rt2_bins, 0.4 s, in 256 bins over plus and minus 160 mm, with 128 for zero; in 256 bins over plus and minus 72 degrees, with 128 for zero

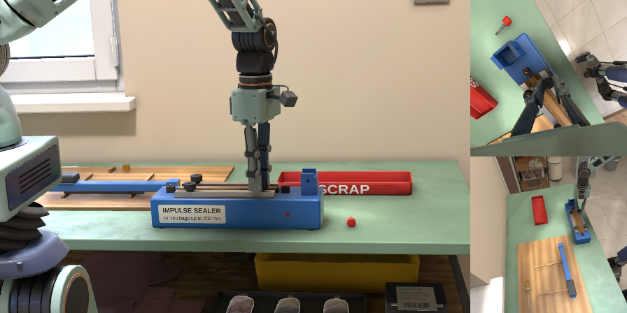R 356 -401 101, 0 1 -100, -94 33 1, 22. Base. Camera -1110 -613 504, 96 17 -23, 16 -99 -5

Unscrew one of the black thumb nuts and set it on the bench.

0 128 128 128 128 128 43 187 128 128 128
